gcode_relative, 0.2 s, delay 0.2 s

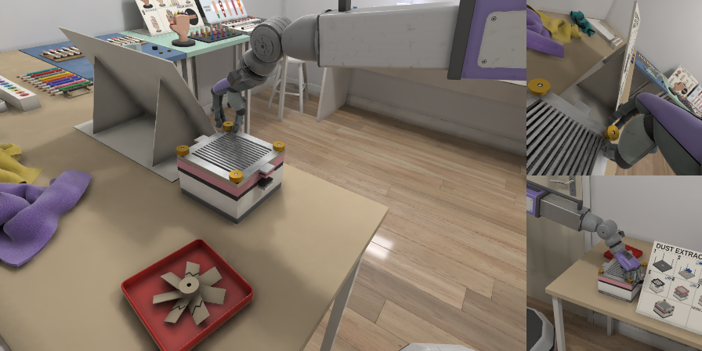R 795 -24 876, -1 -1 -100, 98 -17 -1, 28, tips 14 27 122, 25 70 123, 5 70 123, -8 28 69, -17 30 60. Base. Camera 392 517 1216, 40 -71 -58, -85 -52 5

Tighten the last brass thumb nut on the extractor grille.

G91 G1 X-0.3 Y0.3 Z0.3 A0.0 B0.0 C0.0 S33.1
M100 (ring) -0.1 -0.2 1.1
M100 (little) -0.1 1.1 3.1
